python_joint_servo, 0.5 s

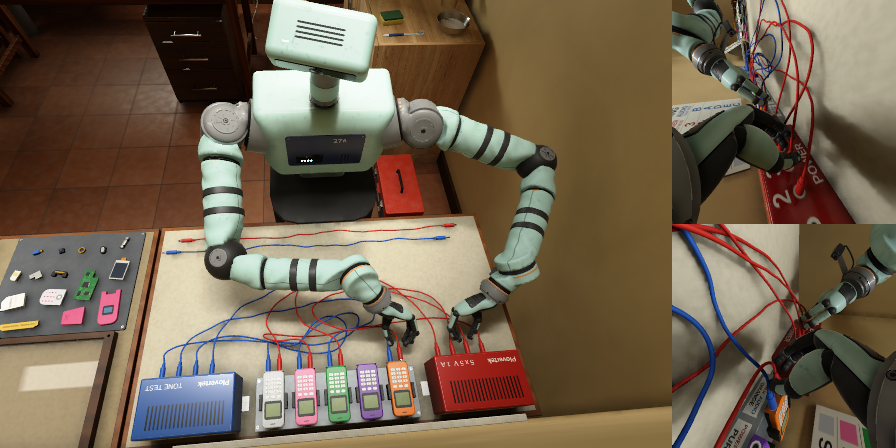R joints 78 19 -64 90 52 -62 3, 548 143 50, 67 0 -75, 0 100 0, 20, tips 11 22 105, 20 55 105, 6 54 105. L joints 38 80 -33 106 115 -41 -76, 549 299 50, 67 0 -74, 1 100 1, 16, tips 13 -25 104, 20 -54 106, 6 -54 105. Torso joints 201. Base. Camera 724 -47 892, -51 7 -86, 8 100 4
right.servo_j([1.362, 0.328, -1.110, 1.564, 0.911, -1.085, 0.056])
right.gripper.move(0.020)
right.move_thumb(0.011, 0.022, 0.105)
right.move_index(0.020, 0.055, 0.105)
right.move_middle(0.006, 0.054, 0.105)
left.servo_j([0.659, 1.405, -0.583, 1.849, 2.012, -0.709, -1.330])
left.gripper.move(0.016)
left.move_thumb(0.013, -0.025, 0.104)
left.move_index(0.020, -0.054, 0.106)
left.move_middle(0.006, -0.054, 0.105)
torso.move(0.201)
base.move(0.000, 0.000, 0.000)

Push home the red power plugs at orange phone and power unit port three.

right.servo_j([1.349, 0.321, -1.114, 1.575, 0.862, -1.093, 0.078])
right.gripper.move(0.012)
right.move_thumb(0.013, 0.028, 0.104)
right.move_index(0.020, 0.051, 0.105)
right.move_middle(0.006, 0.050, 0.105)
left.servo_j([0.641, 1.407, -0.574, 1.857, 2.003, -0.686, -1.343])
left.gripper.move(0.009)
left.move_thumb(0.012, -0.029, 0.104)
left.move_index(0.020, -0.048, 0.105)
left.move_middle(0.006, -0.050, 0.105)
